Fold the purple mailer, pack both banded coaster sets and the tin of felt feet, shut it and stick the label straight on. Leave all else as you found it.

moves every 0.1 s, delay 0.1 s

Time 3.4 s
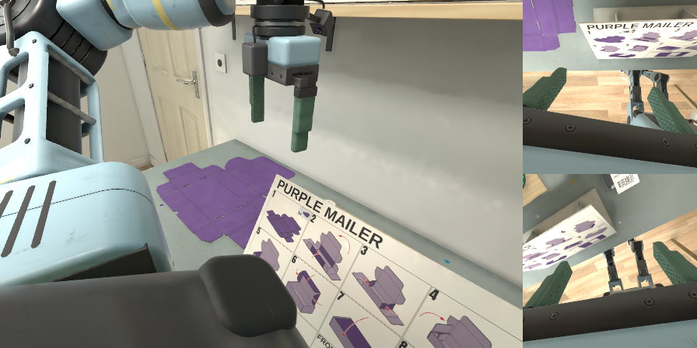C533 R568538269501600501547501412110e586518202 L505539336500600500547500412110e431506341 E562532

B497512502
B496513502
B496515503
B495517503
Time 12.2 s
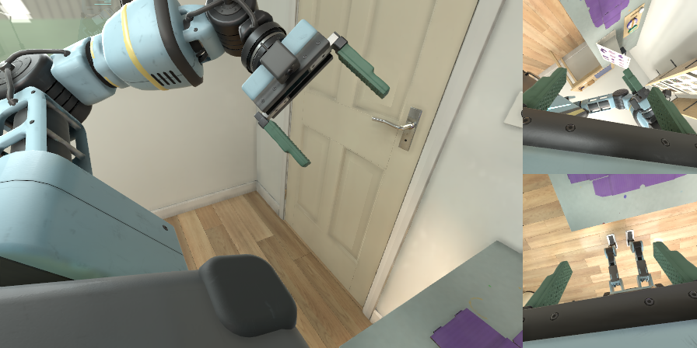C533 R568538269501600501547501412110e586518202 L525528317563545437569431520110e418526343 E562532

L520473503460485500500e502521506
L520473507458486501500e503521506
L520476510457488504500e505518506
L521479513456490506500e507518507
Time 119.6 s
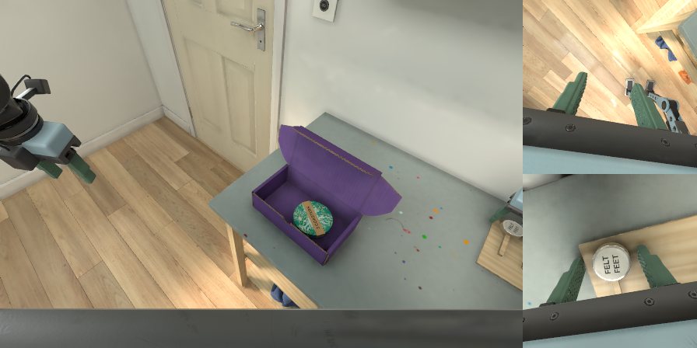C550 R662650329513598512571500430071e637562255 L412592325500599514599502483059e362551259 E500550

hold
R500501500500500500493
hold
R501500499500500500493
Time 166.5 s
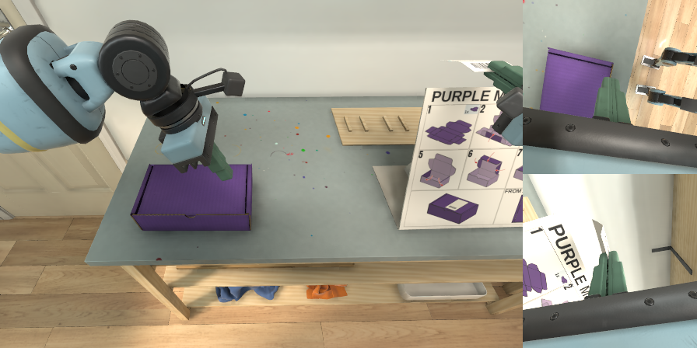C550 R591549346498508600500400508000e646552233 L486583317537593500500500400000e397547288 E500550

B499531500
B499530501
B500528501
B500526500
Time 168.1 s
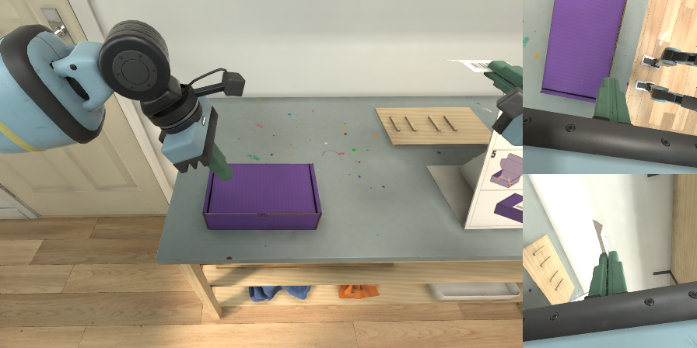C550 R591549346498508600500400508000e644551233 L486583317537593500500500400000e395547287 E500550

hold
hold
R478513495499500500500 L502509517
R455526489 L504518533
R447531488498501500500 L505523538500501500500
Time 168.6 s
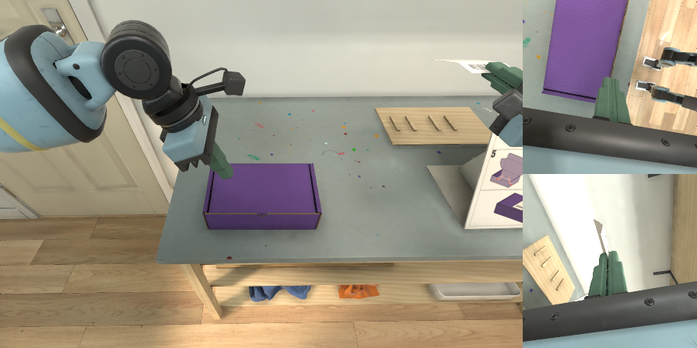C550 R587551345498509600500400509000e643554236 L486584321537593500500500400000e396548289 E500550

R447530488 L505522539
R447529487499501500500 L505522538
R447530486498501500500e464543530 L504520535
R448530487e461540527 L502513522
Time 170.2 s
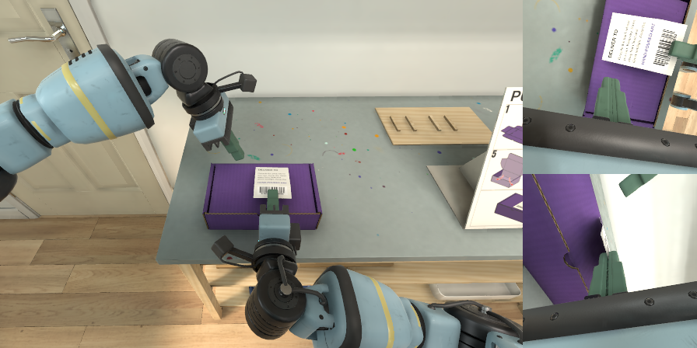C550 R504605323501517599500401517000e579610259 L490597343537593500500500400000e409553293 E500550

hold
hold
hold
L515506500e512499504
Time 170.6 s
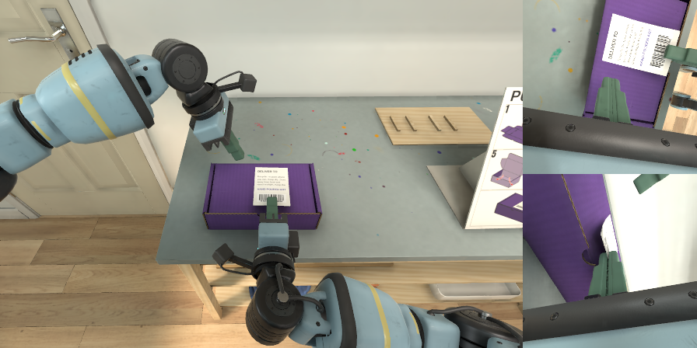C550 R504608322501517599500401517000e579611258 L490597343537593500500500400000e409553293 E500550

L531512500
L537515500
L533517500
R500500500 L523518500
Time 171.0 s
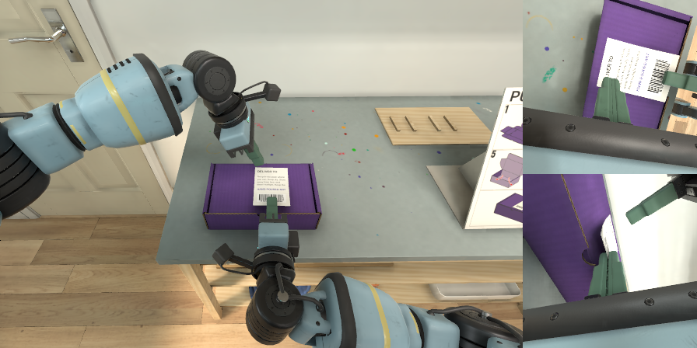C550 R504608323501517598500402517000e579611258 L500601343537593500499500400000e418555296 E500550

L513520499
L505517500
R500499500500500500513 L501511500
R500497500 L499508500
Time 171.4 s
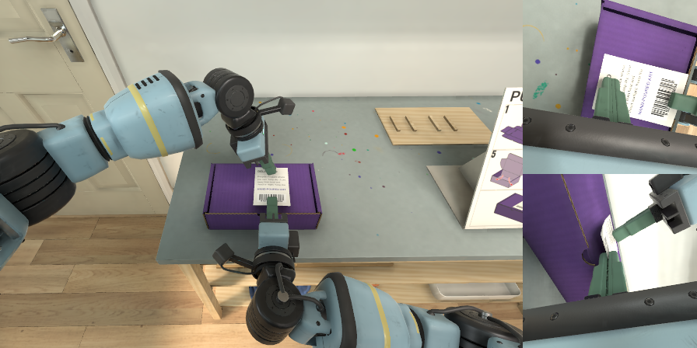C550 R504608323501517599500401517001e580611258 L507609343538593500500500400000e424559296 E500550

R500496499
R500497491
R500496482
R500495477
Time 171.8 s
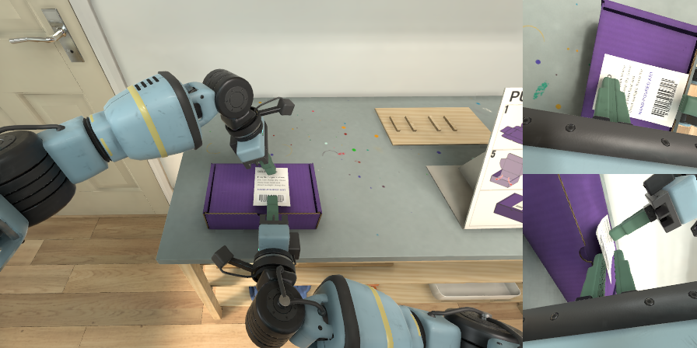C550 R504607320501517598500402517013e579611257 L507609343538592501499501400000e424559296 E500550

R502492477500501500504 L500506499
R515489483502507500500e500504494 L500499498
R529489489504513499507e501506488 L500492494
R535488490505516498500e500511476 L500491481e487494499
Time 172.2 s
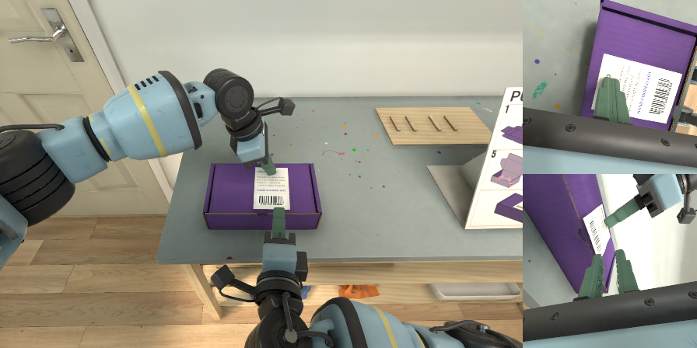C550 R509602311507515599501401515021e579613253 L507608342537593500500500400000e424559296 E500550

R536487489505516498504e498513469 L499496470e482497497
R535487489505516499500e497513468 L499508477
R535488490506516499505e495512468 L500515491
R536489490506516498500e494510468 L500511499
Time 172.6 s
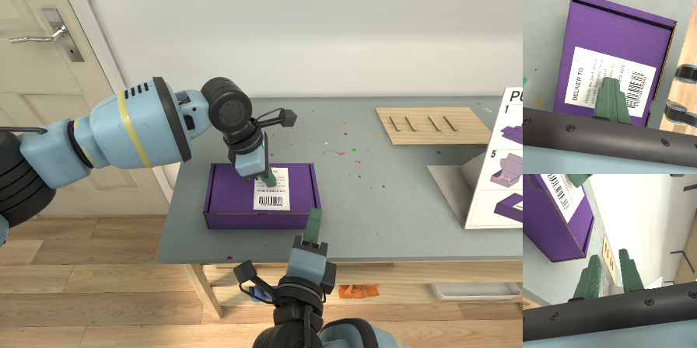C550 R524597306531508595502400508030e579618242 L507609333538593500500501400000e419559295 E500550

R533489489505515498500e493508470 L500505500
R520493494503510499500e495504482 L500497498
R507498499 L500490494
L500489483
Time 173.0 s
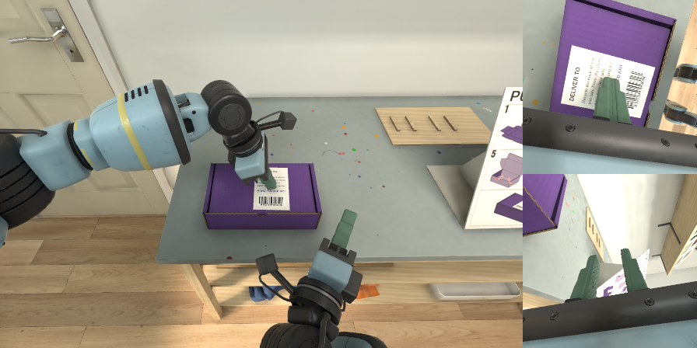C550 R536593303548502588501400501030e577622230 L507608332537593500500500400000e418559295 E500550

L500497472
R499500499 L500509478
L500517490
L500513497
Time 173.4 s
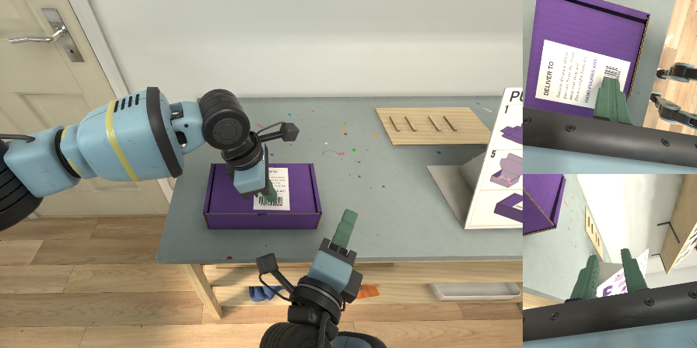C550 R536593303548501588501400501030e577622230 L507608324538593500500501400000e414560294 E500550

L500506499
hold
hold
L493483499499501500507
L484463498499501500517e485479500
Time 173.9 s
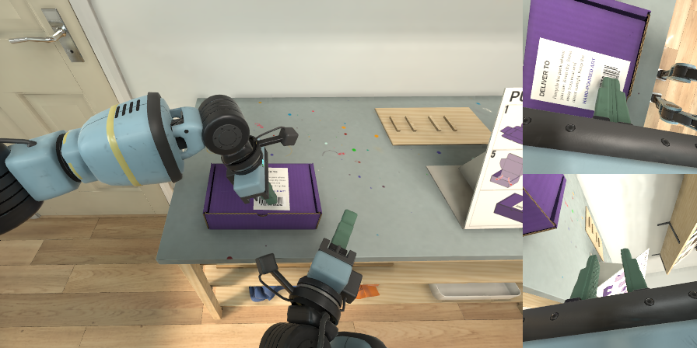C550 R536593303548502588501400501030e577622230 L507610323538593501500501400000e414561293 E500550

L468458499500500500500
L453470496500500500513
L446477495500500500500
L449481496
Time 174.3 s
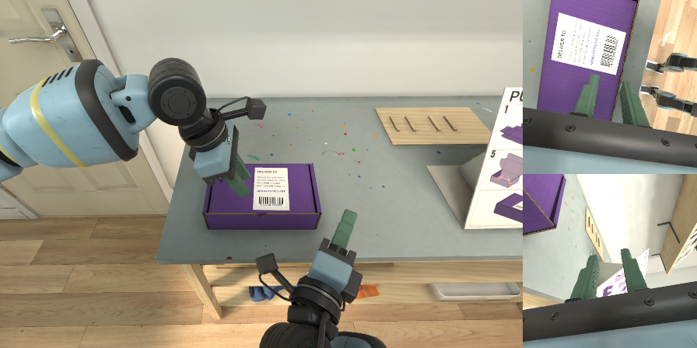C550 R536593303548502588501400501030e577622230 L493596322538593500499500400029e402553290 E500550

L468489497
L490497499
hold
hold
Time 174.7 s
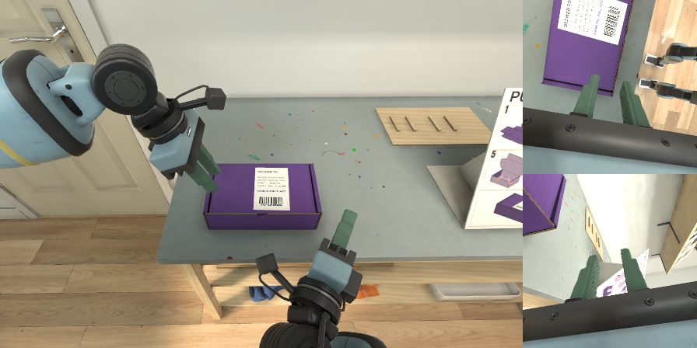C550 R536593303548502588501400501030e577622230 L479590321538593500499500400030e390551284 E500550

hold
hold
L500500500
hold
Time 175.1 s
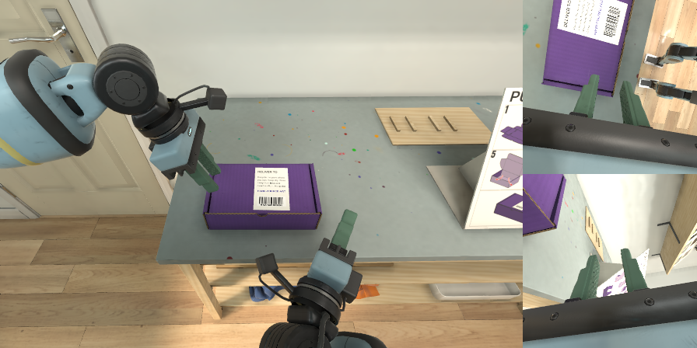C550 R536593303548502588501400501030e577622230 L479590321538593500499500400030e391551284 E500550

hold
hold
hold
hold
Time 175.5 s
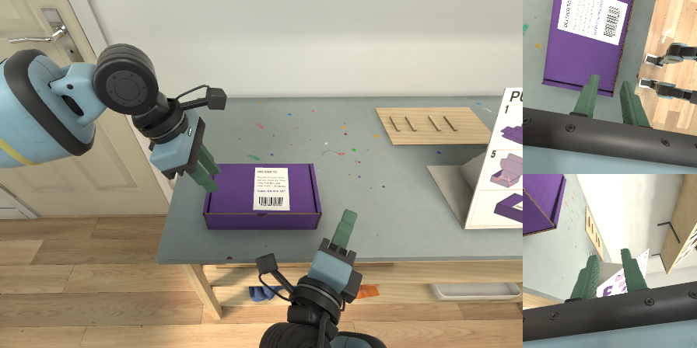C550 R536593303548502588501400501030e577622230 L479590321538593500499500400030e391551284 E500550

hold
hold
hold
hold
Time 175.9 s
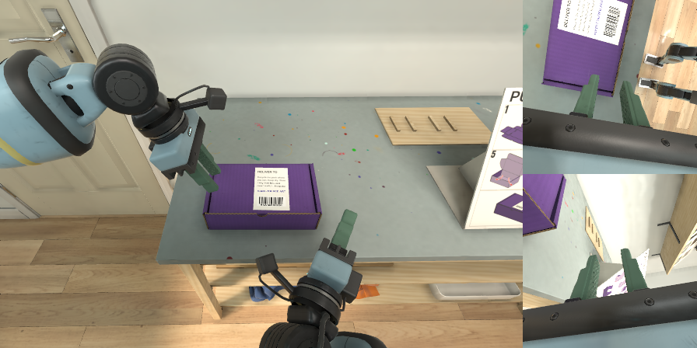C550 R536593303548502588501400501030e577622230 L479590321538593500499500400030e391551284 E500550

done
